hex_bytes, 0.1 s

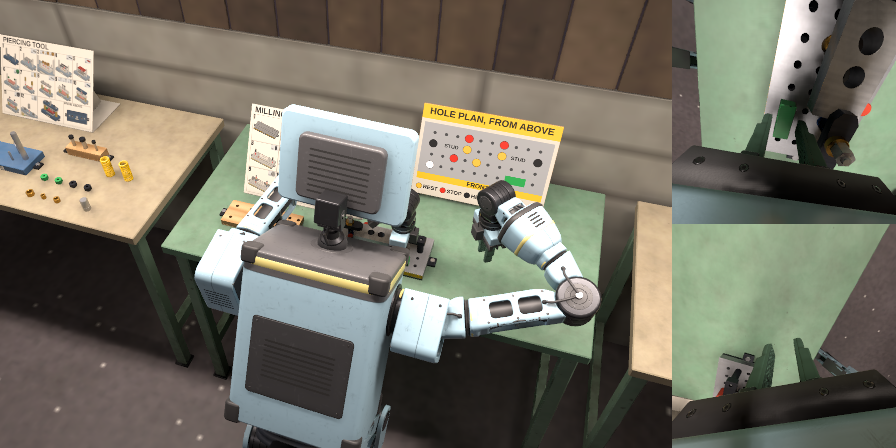R 357 1302 1100, 0 100 0, 24 0 -97, 28. L 141 1408 1191, 0 100 0, 32 0 95, 33. Base. Camera 1468, -3 73 68, 100 4 0

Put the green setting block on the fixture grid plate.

800800800800800800BF57FD80E708800800800B27800800800
